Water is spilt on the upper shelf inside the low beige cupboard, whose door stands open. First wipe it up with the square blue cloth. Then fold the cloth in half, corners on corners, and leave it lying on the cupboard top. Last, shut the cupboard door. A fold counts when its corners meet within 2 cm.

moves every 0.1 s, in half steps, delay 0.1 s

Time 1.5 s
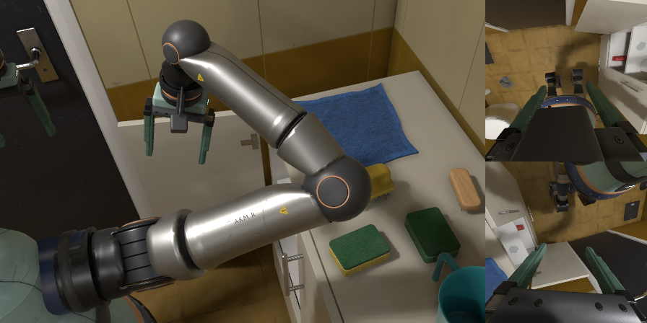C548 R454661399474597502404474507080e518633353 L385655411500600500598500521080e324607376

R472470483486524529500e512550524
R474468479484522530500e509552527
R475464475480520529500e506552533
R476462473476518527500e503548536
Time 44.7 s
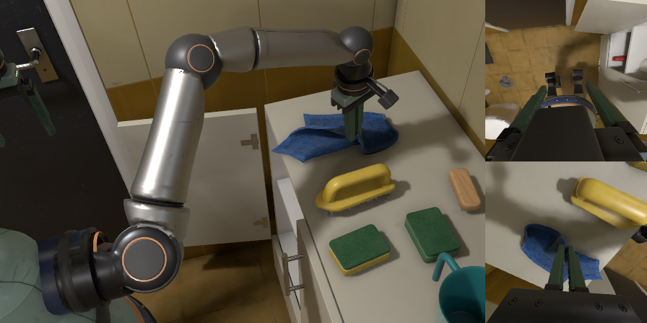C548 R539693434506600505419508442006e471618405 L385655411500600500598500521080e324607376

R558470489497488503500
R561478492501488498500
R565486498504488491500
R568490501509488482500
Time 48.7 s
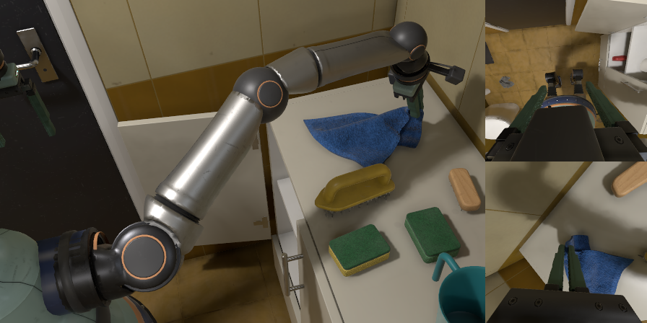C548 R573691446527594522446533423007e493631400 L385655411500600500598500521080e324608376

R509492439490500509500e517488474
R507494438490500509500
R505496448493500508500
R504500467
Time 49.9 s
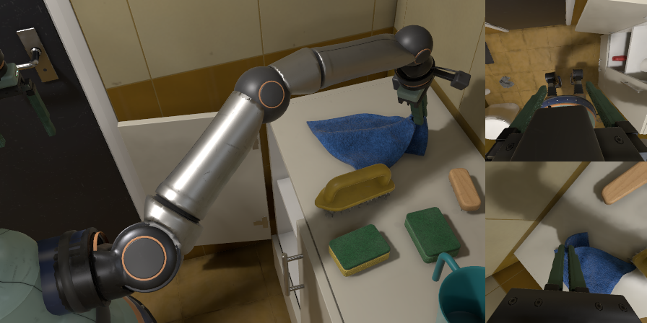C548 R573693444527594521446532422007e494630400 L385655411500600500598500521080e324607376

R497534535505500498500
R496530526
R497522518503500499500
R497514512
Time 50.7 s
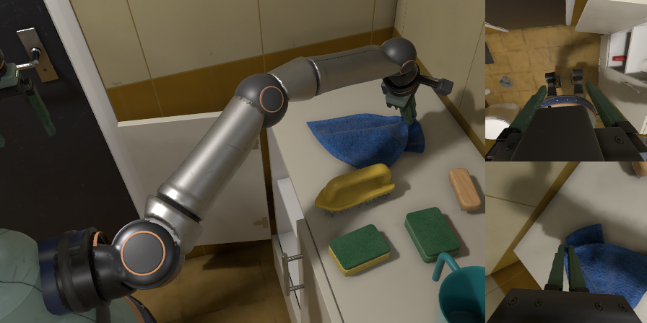C548 R572702453529593525447537424007e493637403 L385655411500600500598500521080e324607376

hold
R500504500
R500510500
R500514500
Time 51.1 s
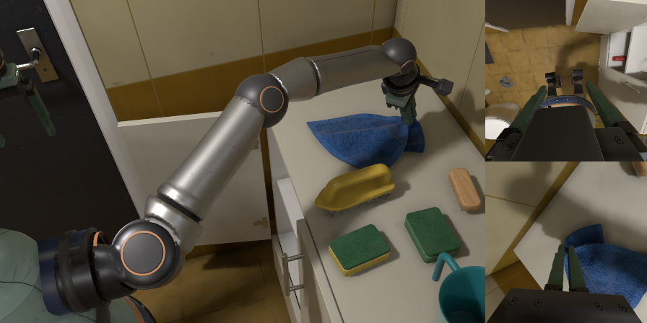C548 R572702453529593525447537424007e493637403 L385655411500600500598500521080e324607376

R500516500
R500510500
R498504499
hold
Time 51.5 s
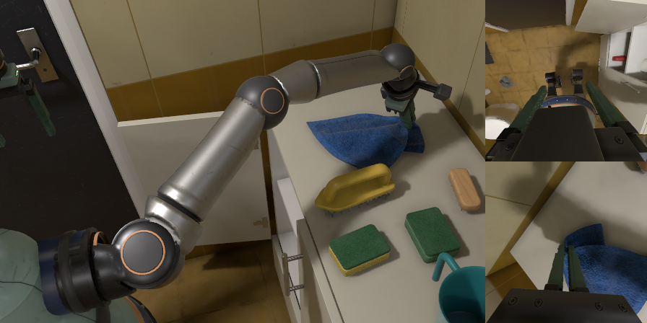C548 R572705453529593525447537424007e493638404 L385655411500600500598500521080e324607376

hold
hold
hold
hold
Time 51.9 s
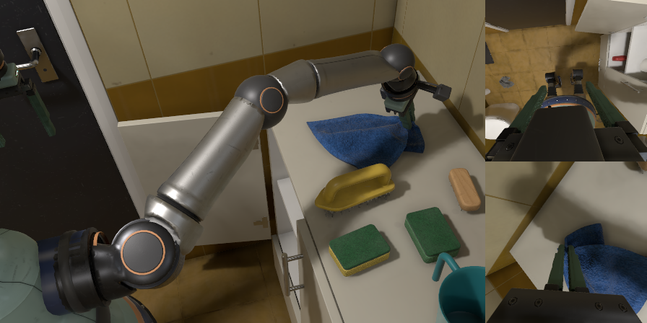C548 R572705453529593525447537424007e493638404 L385655411500600500598500521080e324607376

R500498500500500500508
R500496500
R501496498500500500511
R499492497
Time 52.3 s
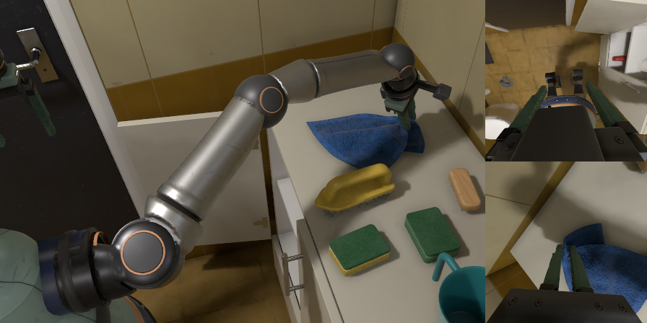C548 R572705453529593525447537424015e493638404 L385655411500600500598500521080e324607376

R497486497500500500505
R492474493
R490462487
R483456484499504504500
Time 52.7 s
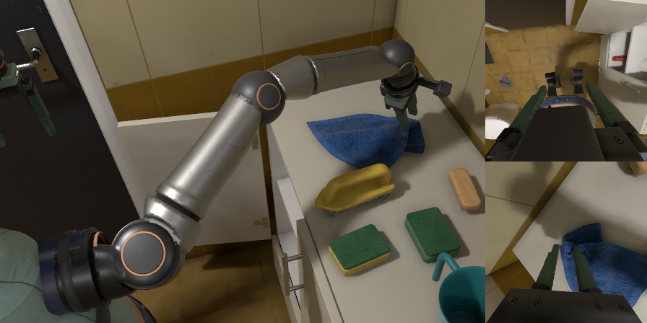C548 R571702452529593525447537424028e492635403 L385655411500600500598501521080e324607376

R476458480495508507500e483462493
R466466471493516512500e481466494
R459476467491522518503
R456482463490524520500
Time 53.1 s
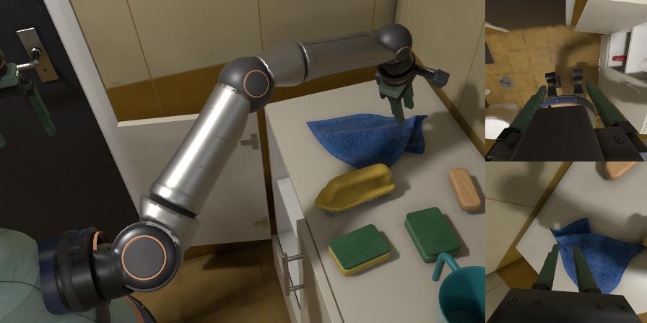C548 R565693447526594521440532427028e487626402 L385655411500600500598500521080e324607376

R454482464490526520500
R453482462489526522500
R453484462489526522500
R456486465490526520500
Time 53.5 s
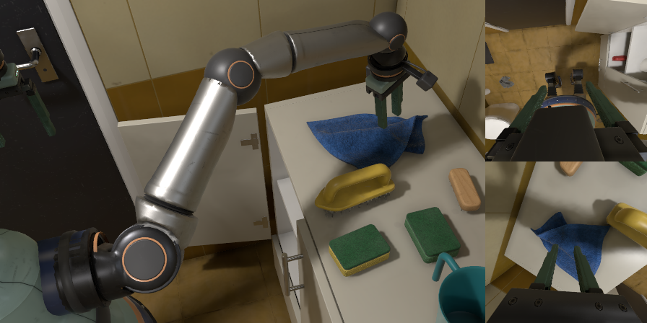C548 R555688439514599509423517439031e483623403 L385655411500600500598500521080e324608376

R459484469491524518503
R468488477492516514500
R481492484494510510500
R490498492
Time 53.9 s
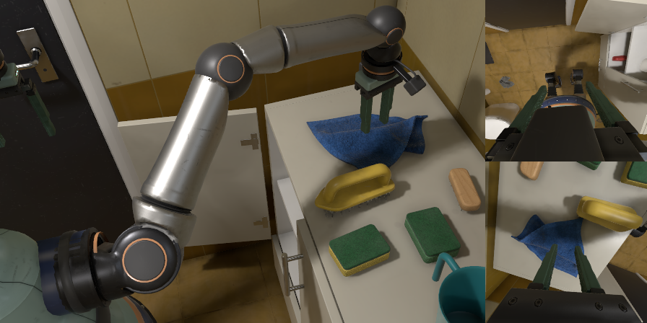C548 R547685433503600502413504452034e480620402 L385655411500600500598500521080e324608376

hold
hold
hold
R500512496501502498500
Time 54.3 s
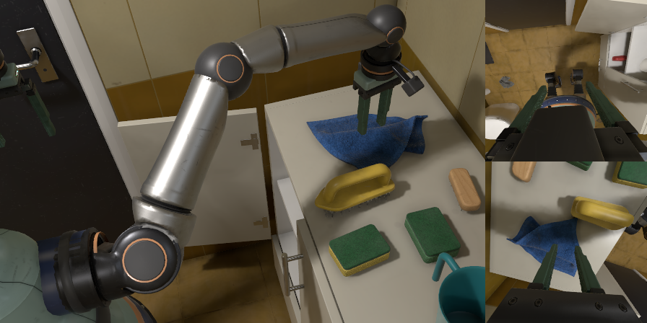C548 R546685431500600500411500454034e480620402 L385655411500600500598500521080e324608376

R500524489
R499536480500502496500
R498548473498502493497
R496552473497502492500e481498510
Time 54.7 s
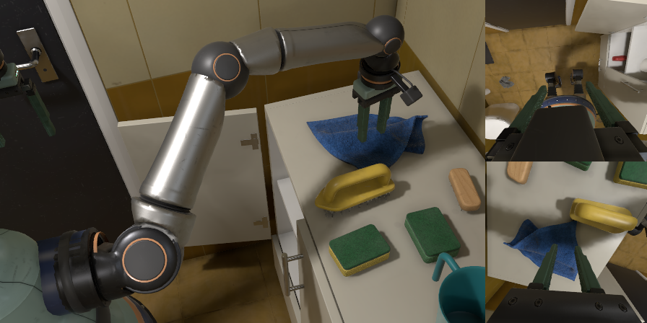C548 R546690428502600500411502455034e478620403 L385655411500600500598500521080e324608376

R498552473497504492500
R503548477
R504544484499502497500
R506538490
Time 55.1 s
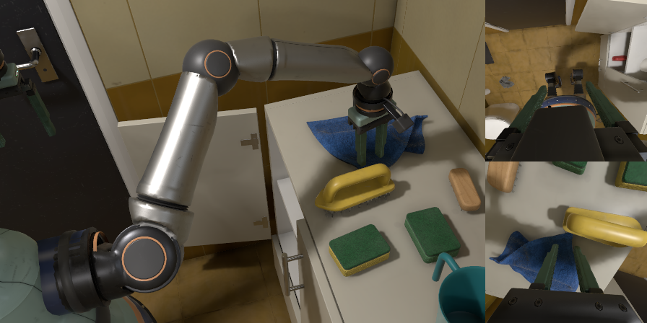C548 R545701423507600499410505457031e476620405 L385655411500600500598500521080e324607376

R509532495
R508526497
R505518498501500498500
R503508499
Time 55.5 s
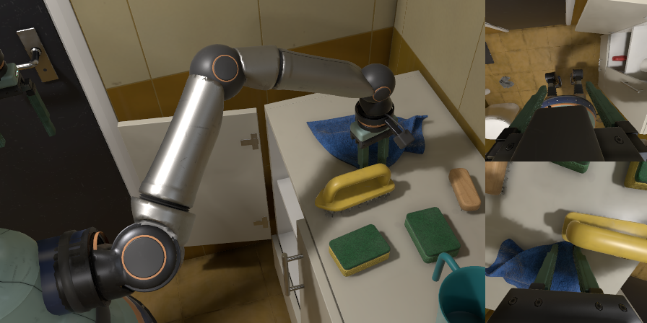C548 R547708421507600498410506457031e478624406 L385655411500600500598500521080e324607376

hold
hold
hold
R500502500500500500493
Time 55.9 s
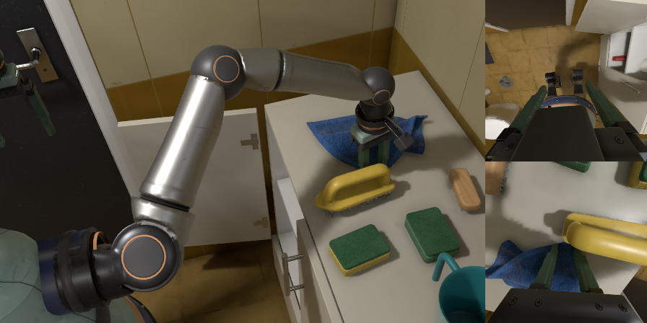C548 R547709421508600499410506457031e478624406 L385655411500600500598500521080e324607376

hold
R502502501
hold
hold
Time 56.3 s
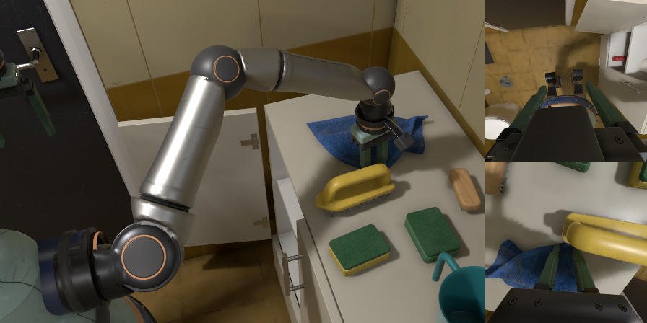C548 R547709421508600499410506457024e478624406 L385655411500600500598500521080e324607376

R500502500500500500494
hold
R502502501
hold
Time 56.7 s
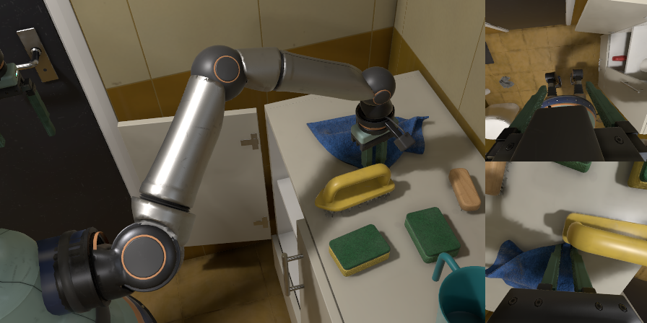C548 R547709421508600499410506457019e478624406 L385655411500600500598500521080e324607376

hold
R500502500500500500493
R502504501
hold
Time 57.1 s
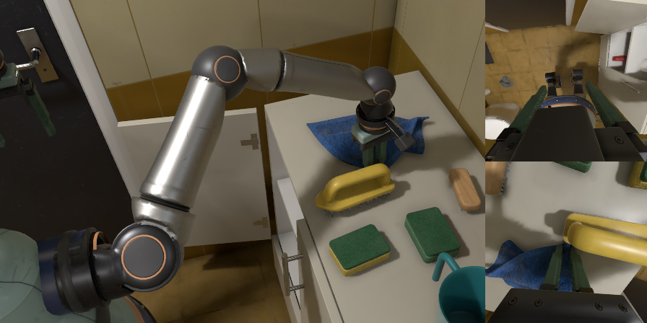C548 R547709421508600499410506457012e478624406 L385655411500600500598500521080e324607376

hold
R502502501498500499496
hold
R502504501
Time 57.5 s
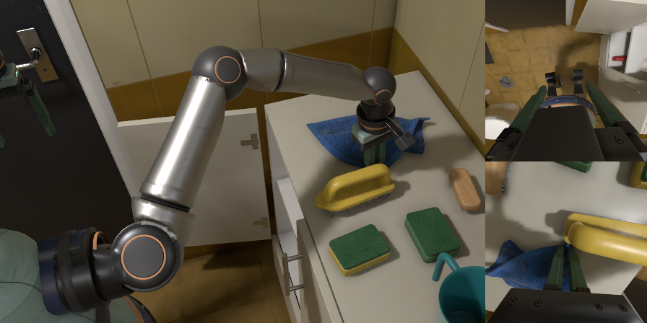C548 R548709421508600498410507457008e478624407 L385655411500600500598500521080e324607376

hold
hold
hold
hold
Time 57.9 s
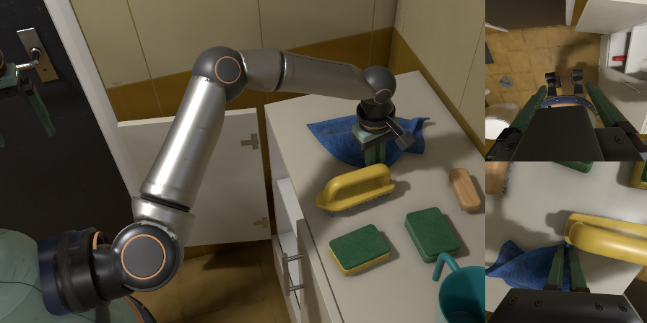C548 R548709422508600498410507457008e478625407 L385655411500600500598500521080e324607376

hold
hold
hold
hold
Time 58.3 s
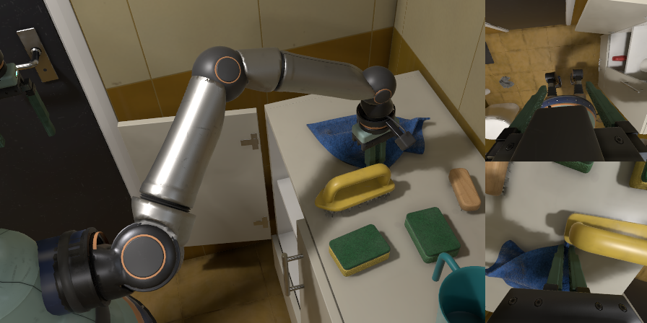C548 R548709422508600498410507457008e478625407 L385655411500600500598500521080e324607376

hold
hold
hold
hold
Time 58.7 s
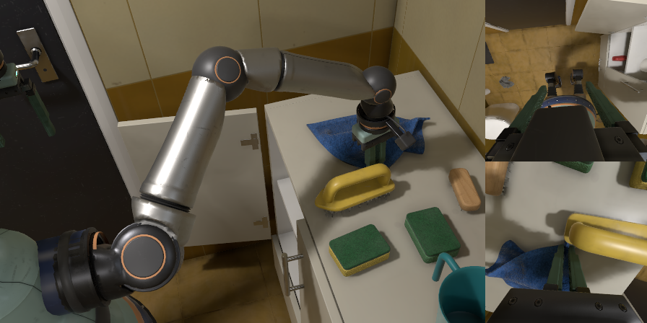C548 R548709422508600498410507457008e478625407 L385655411500600500598500521080e324607376

hold
hold
hold
hold
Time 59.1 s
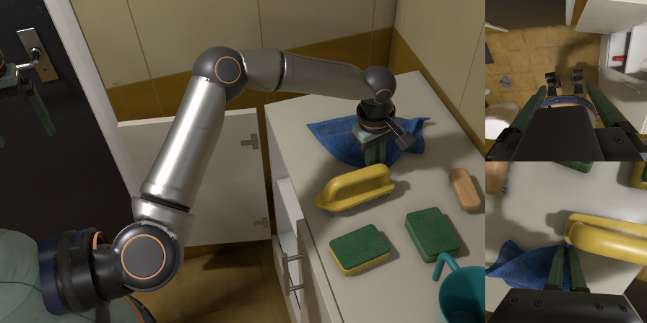C548 R548709422508600498410507457008e478625407 L385655411500600500598500521080e324607376

hold
hold
hold
hold
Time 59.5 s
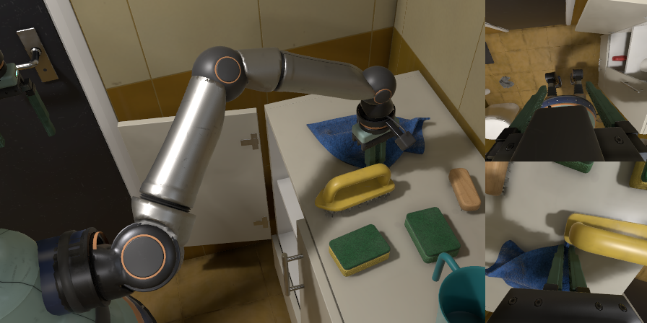C548 R548709422508600498410507457008e478625407 L385655411500600500598500521080e324607376

hold
hold
hold
hold
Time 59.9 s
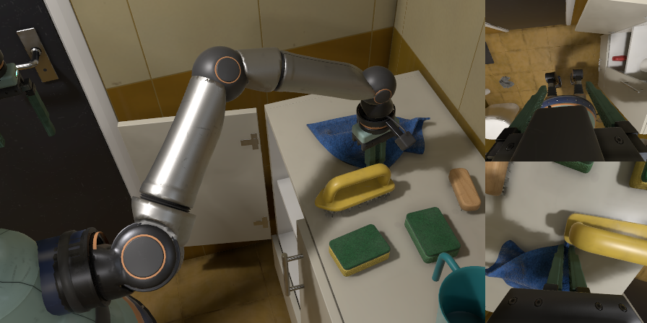C548 R548709422508600498410507457008e478625407 L385655411500600500598500521080e324607376

hold
hold
hold
hold
